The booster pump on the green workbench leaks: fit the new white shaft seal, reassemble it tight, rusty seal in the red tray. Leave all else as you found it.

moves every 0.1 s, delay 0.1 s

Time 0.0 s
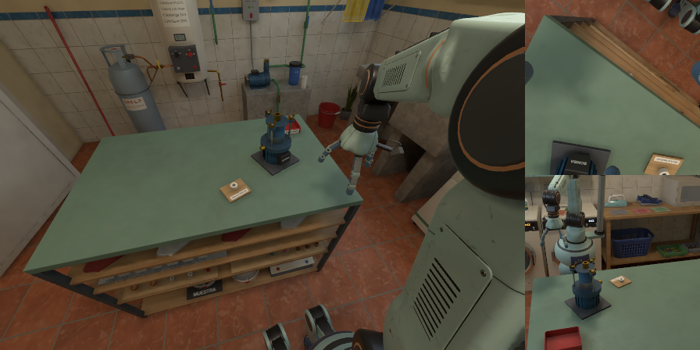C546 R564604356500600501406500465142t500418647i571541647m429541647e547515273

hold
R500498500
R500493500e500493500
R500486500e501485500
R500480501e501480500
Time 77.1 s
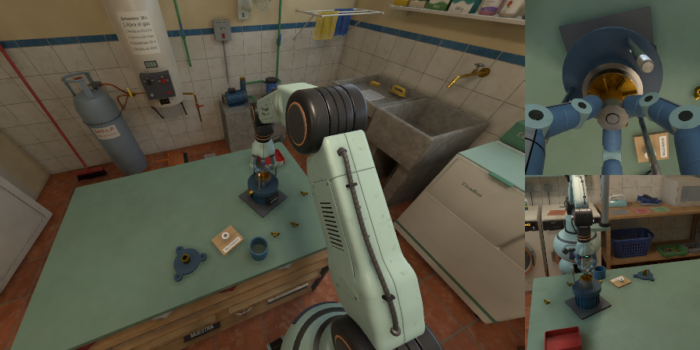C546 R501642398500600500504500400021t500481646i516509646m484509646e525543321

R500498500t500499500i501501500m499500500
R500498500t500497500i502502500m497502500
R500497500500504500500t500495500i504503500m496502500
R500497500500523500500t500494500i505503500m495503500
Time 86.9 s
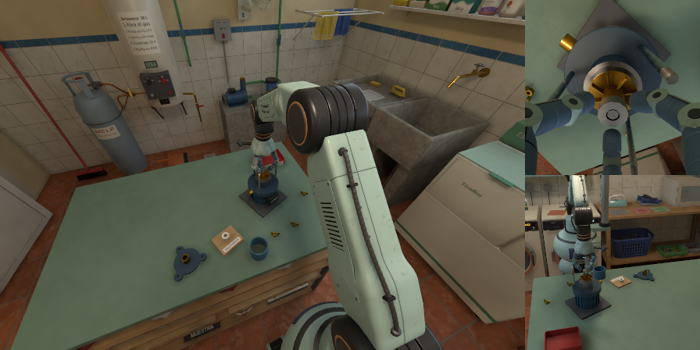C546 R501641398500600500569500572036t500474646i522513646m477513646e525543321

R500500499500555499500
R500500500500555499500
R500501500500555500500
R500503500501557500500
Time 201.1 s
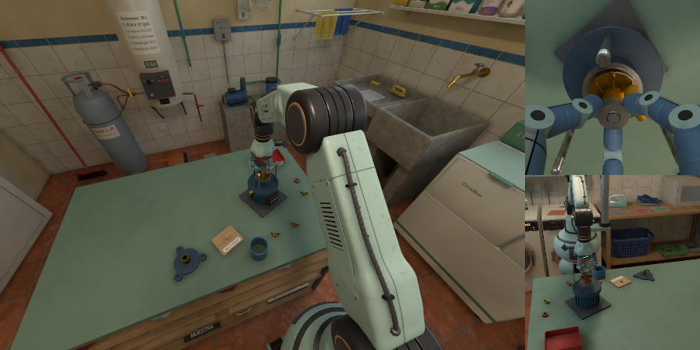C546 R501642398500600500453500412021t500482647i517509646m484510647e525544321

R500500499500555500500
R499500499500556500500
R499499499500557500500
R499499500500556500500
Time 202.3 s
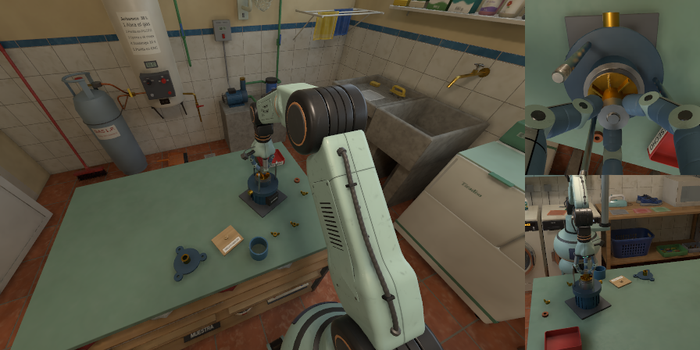C546 R501642398500600500490500599021t500482647i517509646m484509646e525543321

R499499501500556500500
R500499501501557500500
R500500501501556500500
R500499501501557500500
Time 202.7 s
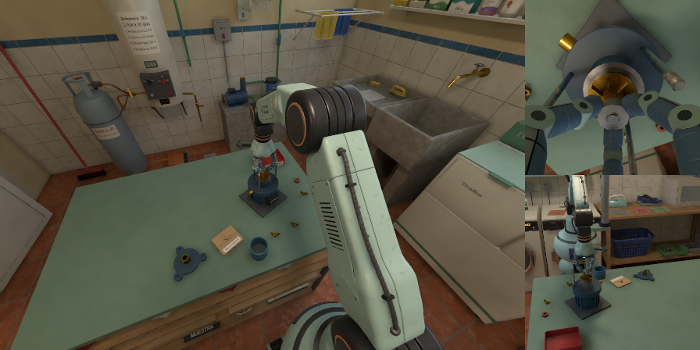C546 R501642398500600500568500573021t500482647i517507646m484510646e525544321

R500499500500556500500t500510496i488499495m509489494
R500499500500557500500i487501495m508486494
R501499500500556500500t500511495i484502494m508483493
R501500500500558499500t500512494i481503493m509480491
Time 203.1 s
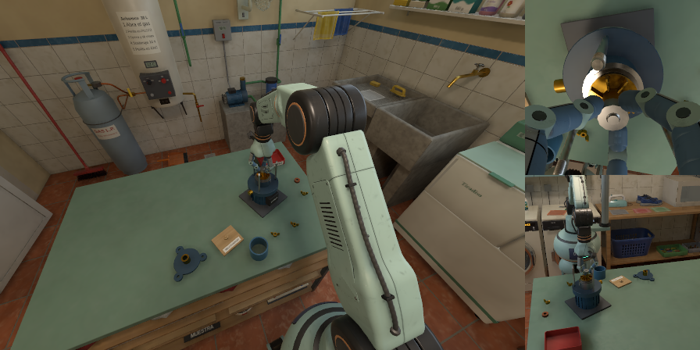C546 R501642398500600500600500499021t500482647i518504646m487514646e525544321

R500500500500554499500t500514493i480502492m510478490
R499500499500534500500t500516493i484498493m508477491
R498500498500513500500i486500494m508475490
Ri483500493m510478490
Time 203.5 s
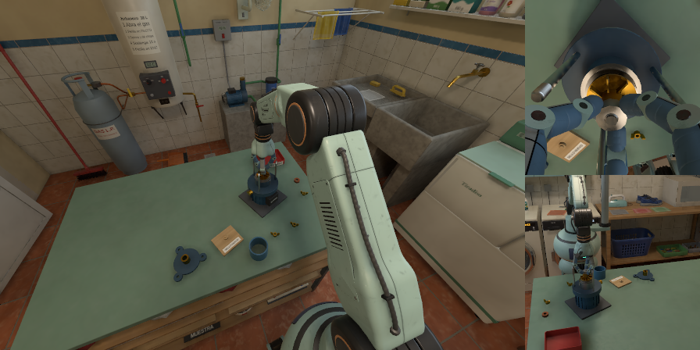C546 R501642398500600500581500442020t500482647i516506646m485512646e525544322

R499500499
Rt500511495i488497495m511487493
R499499499t500504498i495500498m503495498
Rt500499500i501501500m499501500
R499499499t500497500i502503500m497501500
R499496499t500495500i503503500m495502500
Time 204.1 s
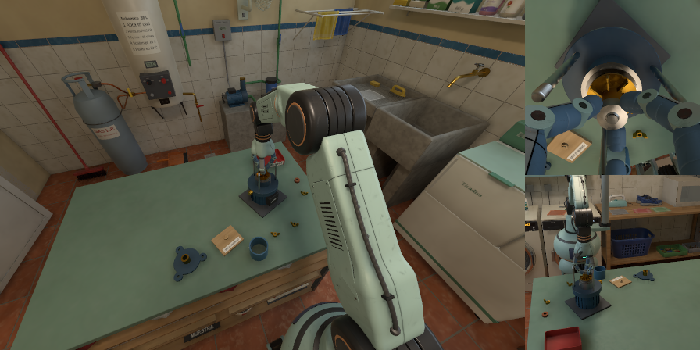C546 R501642398500600500581500441023t500481647i518506646m485513647e525544321

R500484499t500483499i513511500m484506499
R500472500t500474499i526519499m476511500
R500470499t500475500i523516500m477511500
R500474496500497500500i514509500m485507500
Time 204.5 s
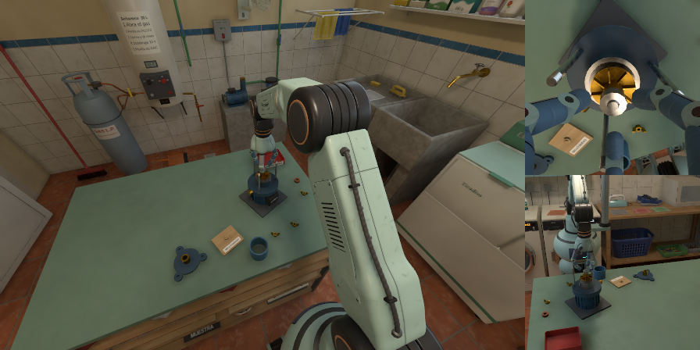C546 R501635398500600500580500441054t500465647i531516646m471519646e525541320

R499481486500486500500
R498489472500474500500
R497494458500461500500
R497498449499453500500
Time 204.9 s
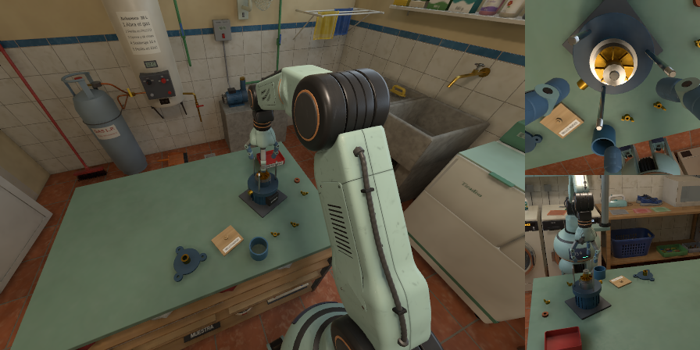C546 R501627391500600500591500459085t500449647i544525646m457525647e527535312

R497502445499449500500
R497505445499448500500
R496509446499449500500
R496514445499449500500
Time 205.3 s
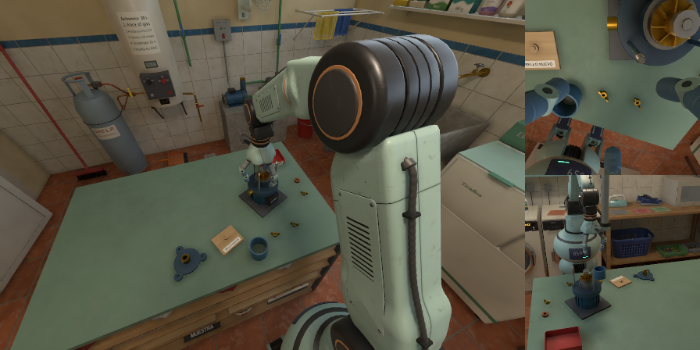C546 R499627368500600501595500531085t500449647i544525646m456525646e529523297

R497522445499448500500
R497530447499449500500
R497539454499456500500
R497547461499463500500
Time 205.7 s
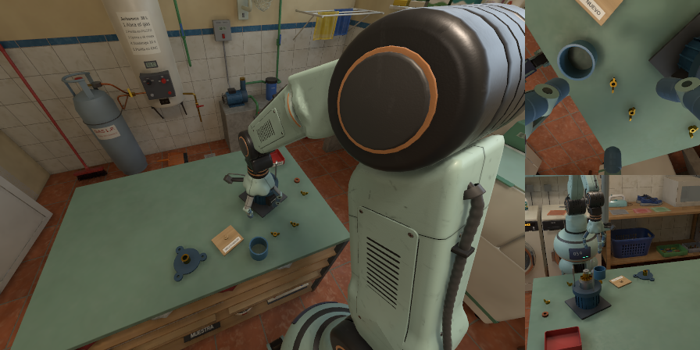C546 R497637345500600501546499589085t500449647i544525646m456525646e530518286

R498555472499473500500
R499556482499483500500
R499547491500491501500
R500536496500497501500
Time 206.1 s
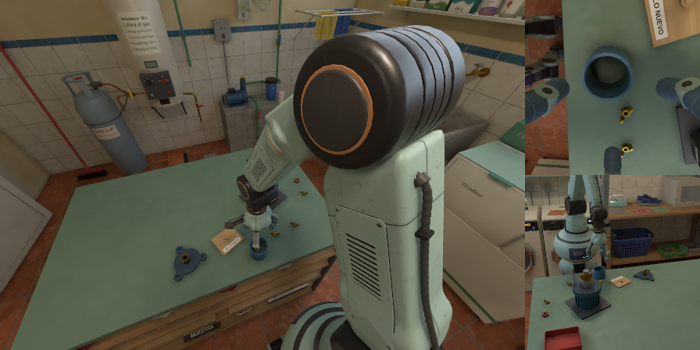C546 R496659332501600500505500600085t500449647i544525646m456525646e522523293

R501518499
R500505500500500500500
hold
R500500500
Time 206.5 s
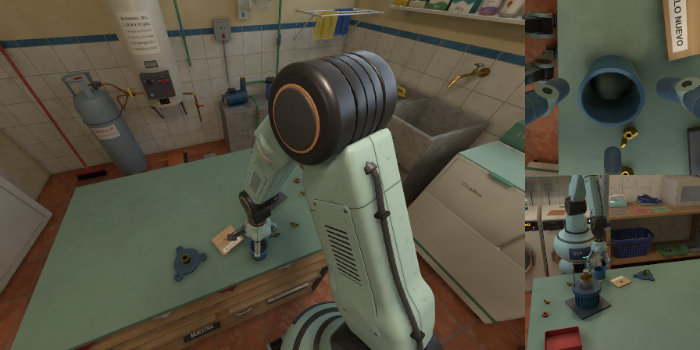C546 R496669331500600500502500600085t500449647i544525646m456525646e518528299

R500501500
R501506500
R501512500
R501517500
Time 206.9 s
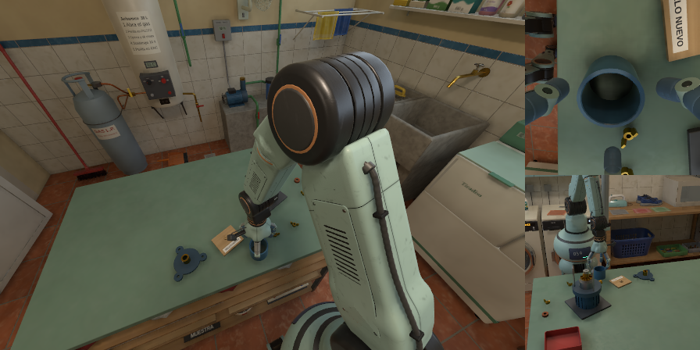C546 R496670331500600500502500600085t500449647i544525646m456525646e517528300

R500518500
R500516500
R500513500
R500507500
